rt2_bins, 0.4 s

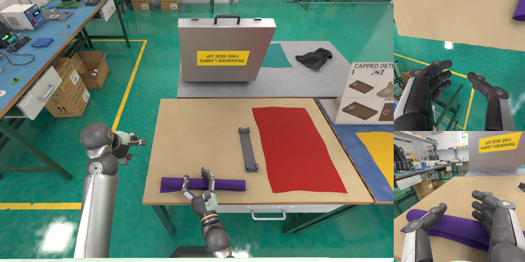R 426 4 861, 96 28 -8, 29 -96 0, 49, tips 0 -34 145, 23 33 147, 0 33 147, -23 33 147. L 509 259 926, 42 -1 -91, -91 0 -42, 30, tips 0 25 145, 23 -23 146, 0 -23 147, -23 -23 146. Base. Head 0 52. Camera 126 1 1523, 62 0 -78, 0 -100 0

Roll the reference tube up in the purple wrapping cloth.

0 106 128 128 128 128 128 153 128 128 128 128 128 128 128 128 128 128 128 128 128 128 128 128 128 128 194 128 128 128 128 128 128 128 128 128 128 128 128 128 128 128 128 128
